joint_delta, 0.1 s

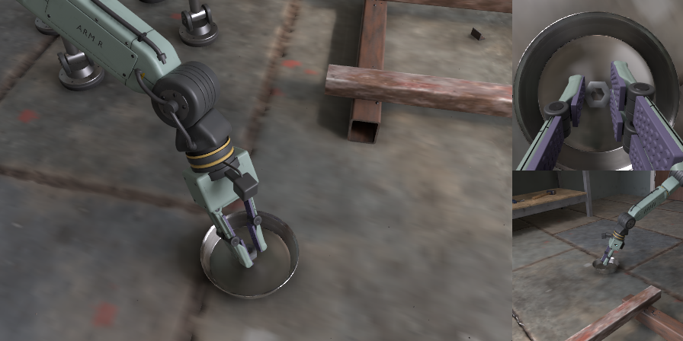R joints -106 -43 63 78 26 -38 -146, 720 -77 56, 47 5 -88, 10 -99 0, 22. Torso joints 315. Camera 1040 -246 653, -56 33 -76, 53 85 -2

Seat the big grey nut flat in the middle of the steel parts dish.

R486511503470496519500478
